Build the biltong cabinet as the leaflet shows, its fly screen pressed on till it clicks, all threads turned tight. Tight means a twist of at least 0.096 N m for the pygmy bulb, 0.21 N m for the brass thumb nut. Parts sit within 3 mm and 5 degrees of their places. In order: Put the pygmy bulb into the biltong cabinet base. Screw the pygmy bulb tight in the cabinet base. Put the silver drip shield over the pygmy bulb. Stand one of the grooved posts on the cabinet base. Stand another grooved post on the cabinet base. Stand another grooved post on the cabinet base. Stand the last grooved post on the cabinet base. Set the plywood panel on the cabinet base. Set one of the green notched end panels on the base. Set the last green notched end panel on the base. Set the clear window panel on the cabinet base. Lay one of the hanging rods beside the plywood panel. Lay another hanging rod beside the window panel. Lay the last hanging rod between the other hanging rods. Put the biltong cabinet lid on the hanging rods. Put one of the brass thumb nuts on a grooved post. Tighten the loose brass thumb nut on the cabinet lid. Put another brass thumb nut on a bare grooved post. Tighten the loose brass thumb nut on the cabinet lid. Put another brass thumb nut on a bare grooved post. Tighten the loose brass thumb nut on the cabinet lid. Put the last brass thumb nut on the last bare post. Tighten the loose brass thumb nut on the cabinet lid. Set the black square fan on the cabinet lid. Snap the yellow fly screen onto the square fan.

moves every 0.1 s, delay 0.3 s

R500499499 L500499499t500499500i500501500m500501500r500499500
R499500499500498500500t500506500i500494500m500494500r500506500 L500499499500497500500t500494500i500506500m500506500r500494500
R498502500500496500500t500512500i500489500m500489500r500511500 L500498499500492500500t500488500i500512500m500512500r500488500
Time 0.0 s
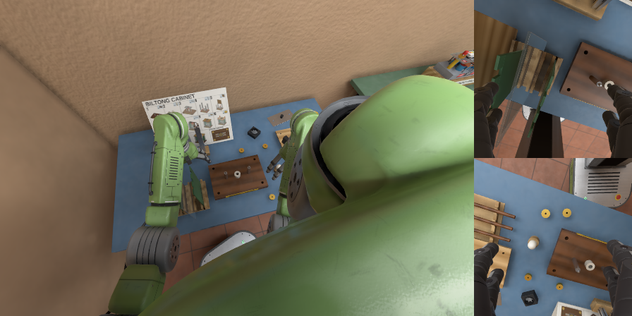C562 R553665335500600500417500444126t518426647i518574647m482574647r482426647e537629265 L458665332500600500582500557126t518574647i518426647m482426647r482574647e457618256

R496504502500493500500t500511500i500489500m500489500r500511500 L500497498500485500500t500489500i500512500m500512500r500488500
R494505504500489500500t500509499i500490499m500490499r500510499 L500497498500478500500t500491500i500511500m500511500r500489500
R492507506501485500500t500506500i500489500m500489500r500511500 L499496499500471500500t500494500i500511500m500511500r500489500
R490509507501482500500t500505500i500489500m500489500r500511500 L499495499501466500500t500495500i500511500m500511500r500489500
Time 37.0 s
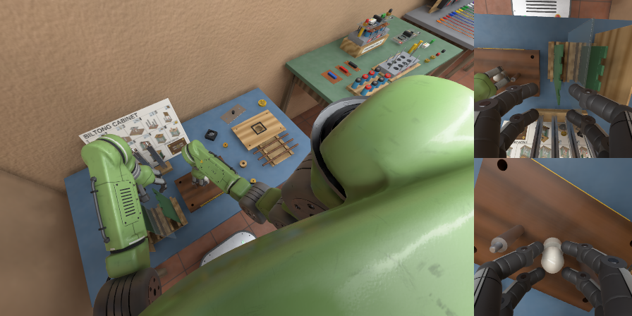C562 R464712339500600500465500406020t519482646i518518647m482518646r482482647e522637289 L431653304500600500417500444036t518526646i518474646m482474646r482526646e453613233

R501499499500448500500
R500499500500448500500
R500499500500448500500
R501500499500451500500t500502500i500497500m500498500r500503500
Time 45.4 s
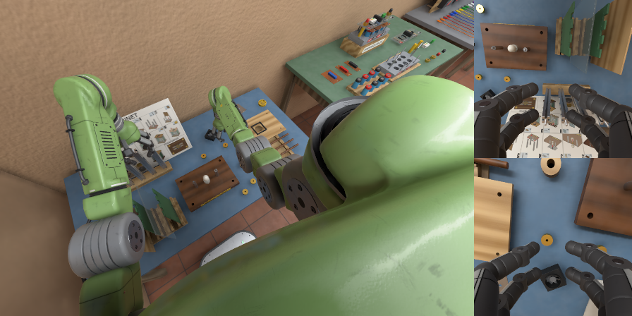C562 R487695392500600500430500429030t518477647i518523647m482523646r482477647e518622321 L423632327500600500417500444036t518526646i518474646m482474646r482526646e445595257

hold
hold
R499498498
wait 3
B502498500
B508493500
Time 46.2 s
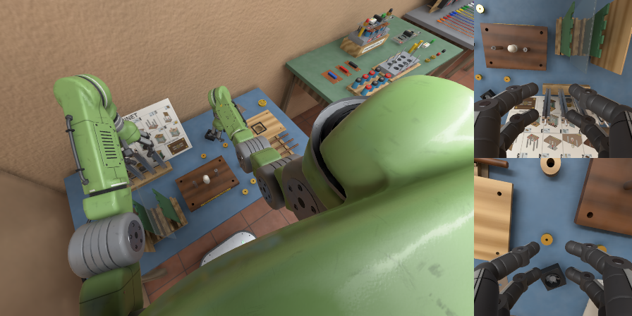C562 R487695392500600500430500429030t518477647i518523647m482523646r482477647e518622321 L423632327500600500417500444036t518526646i518474646m482474646r482526646e445595257

B517486500
R501501502 B527479501
B535472501
B541466500
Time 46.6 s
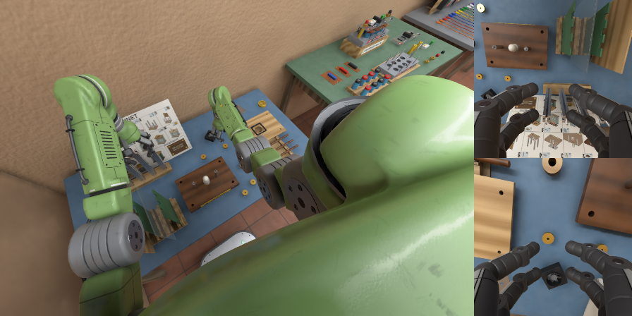C561 R487694393500600501430501429030t518477647i518523647m482523646r482477647e518622322 L423632328500600501417500444036t518526646i518474646m482474646r482526646e445596258

B546462500
B549460501
B550459501
B550459501
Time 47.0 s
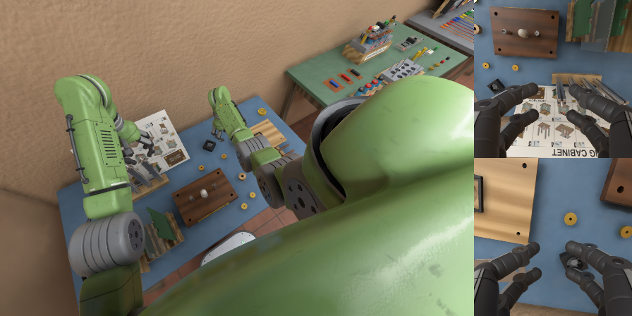C562 R487695393500600500430500429030t518477647i518523647m482523646r482477647e518622319 L423632328500600500417500444036t518526646i518474646m482474646r482526646e445596255

B547462501
B543465501
B537470500
B530475500
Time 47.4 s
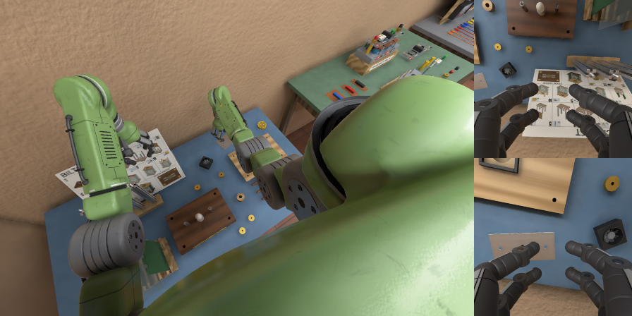C562 R487695392500600500430500429030t518477647i518523647m482523646r482477647e517622318 L423632327500600500417500444036t518526646i518474646m482474646r482526646e445595254

B522482500
L500498494 B513490500
hold
hold
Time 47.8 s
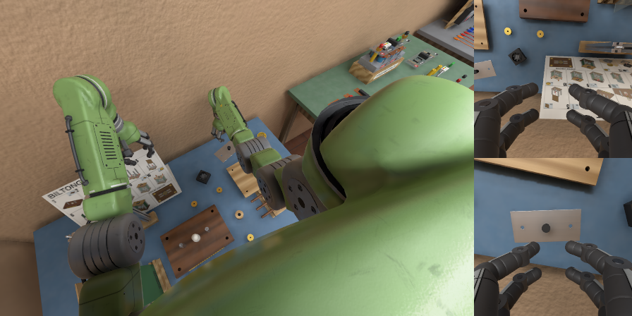C562 R487696391500600500430500429030t518477647i518523647m482523646r482477647e518622317 L423632326500600500417499444036t518526646i518474646m482474646r482526646e445595253

hold
hold
hold
hold
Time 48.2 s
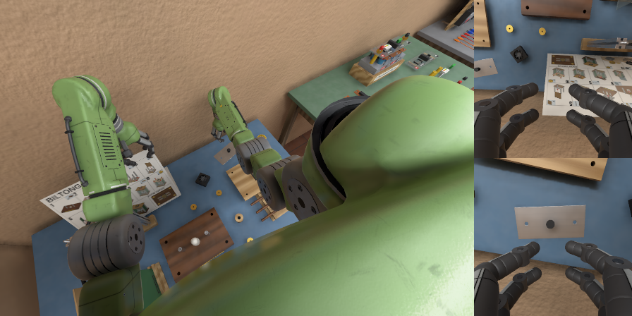C562 R487695391500600500430500429030t518477647i518523647m482523646r482477647e518623321 L423632326500600500417500444036t518526646i518474646m482474646r482526646e445595256

hold
hold
hold
hold
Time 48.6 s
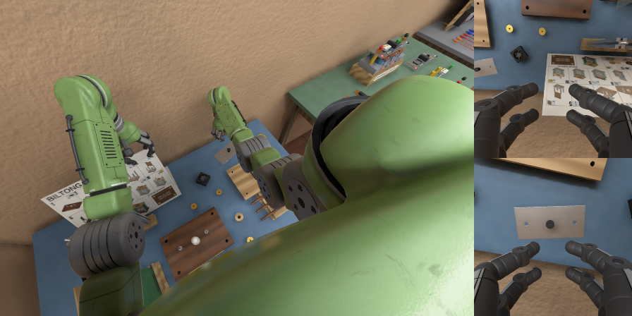C562 R487695392500600500430500429030t518477647i518523647m482523646r482477647e518622321 L423632327500600500417500444036t518526646i518474646m482474646r482526646e445595257

hold
R500503499e499502502 L500503499e499504502
R500511500e499509502 L500511500e499511502
R500519500e499517502 L500519500e499519502
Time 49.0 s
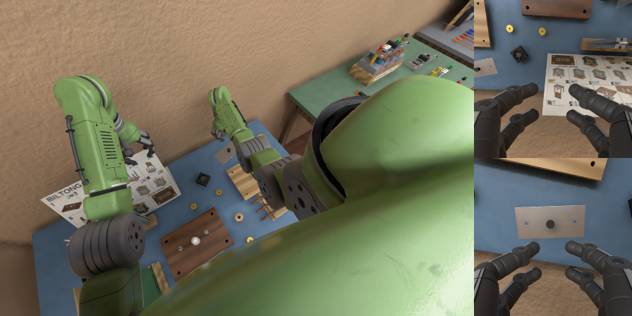C562 R487695392500600500430500429030t518477647i518523647m482523646r482477647e518622322 L423632327500600500417500444036t518526646i518474646m482474646r482526646e445595257

R500524499e499521502 L500525499e499524501
R500525498e499522502 L500526498e499526501
R500523498e499522502 L500524498e499525501
R500521499e499522502 L500522498e499523502
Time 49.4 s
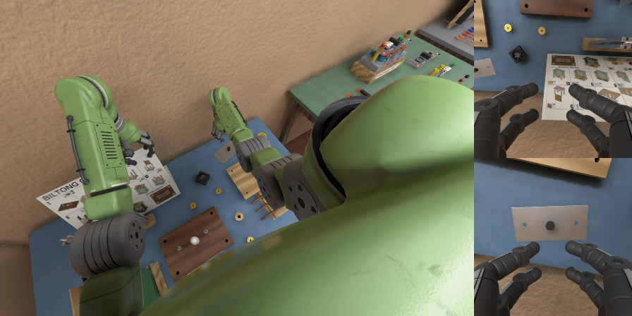C562 R487696392500600500430500429030t518477647i518523647m482523646r482477647e518621322 L423633327500600500417500444036t518526646i518474646m482474646r482526646e445595257

R500518499e499522501 L500518498e499520502
R500512499e500518501 L500512499e499514502
L500504499
hold
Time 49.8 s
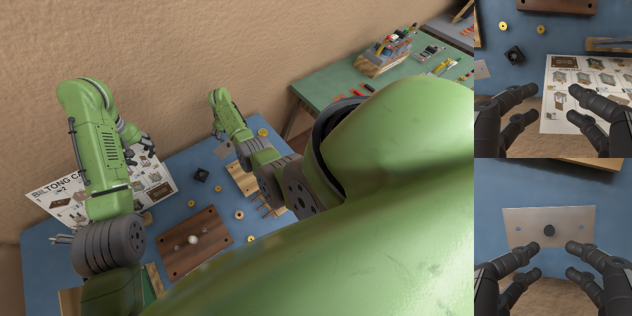C562 R487696392500600500430500429030t518477647i518523647m482523646r482477647e518621322 L423634327500600500417500444036t518526646i518474646m482474646r482526646e445595257

hold
hold
hold
R503506499
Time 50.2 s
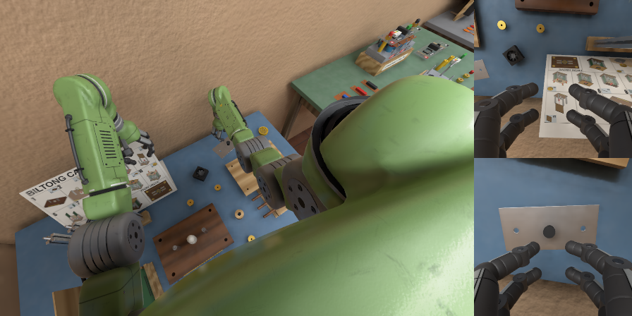C562 R487695392500600500430500429030t518477647i518523647m482523646r482477647e518622321 L423632327500600500417500444036t518526646i518474646m482474646r482526646e445595257

R505513499
R505517498
R504518498
R503519498
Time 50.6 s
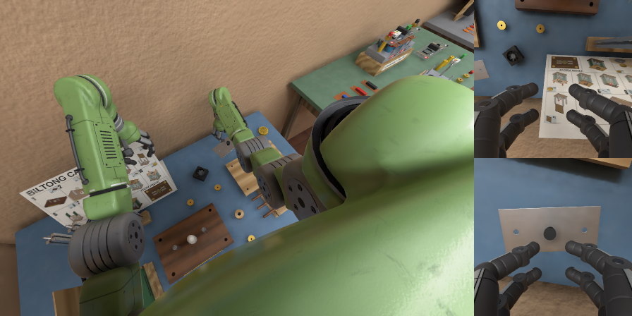C562 R487697392500600500430500429030t518477647i518523647m482523646r482477647e518622322 L423632327500600500417500444036t518526646i518474646m482474646r482526646e445595257

R501517499t500503500i500497500m500498500r500503500
R500514498t500509500i500491500m500492500r500509500
R500509499t500506500i500495500m500494500r500505500
R500505499t500505498i500492497m500492498r500508497
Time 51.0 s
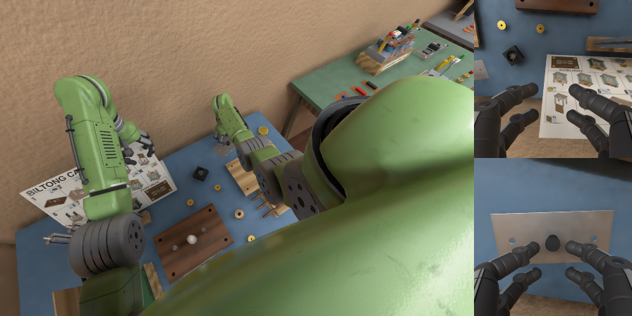C562 R489705392500600500430500429030t518477647i518523647m482523646r482477647e518623323 L423632327500600500417500444036t518526646i518474646m482474646r482526646e445595257

Rt500510496i500484494m500485495r500516494
Rt500517493i500476489m500477490r500524489
hold
Rt500516493i500478490r500513494
